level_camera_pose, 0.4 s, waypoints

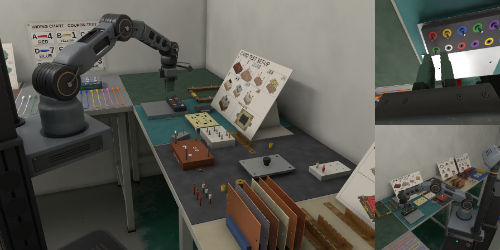R -89 465 1513, -1 100 0, 30 0 -95, 14. Base. Camera 557, 0 40 92, 100 1 0
R478616628499600500530500405014 B500500500

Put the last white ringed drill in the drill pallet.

R487607610496600496532498405014
